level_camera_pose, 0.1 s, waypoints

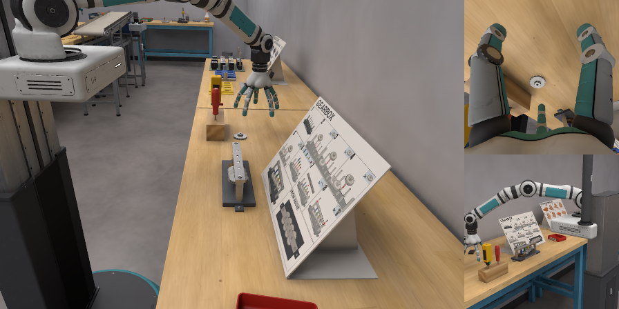R 116 404 1254, 0 100 0, 0 0 -100, 158, tips 0 -90 147, 86 -28 147, 53 73 147, -53 73 147, -86 -28 147. Base. Camera 1372, 2 44 90, 100 -3 0
R529601563500600500500500400158t500500500i500500500m500500500r500500500l500500500 B500500500

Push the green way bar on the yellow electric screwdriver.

R519600564500600500500500400158 B500499500
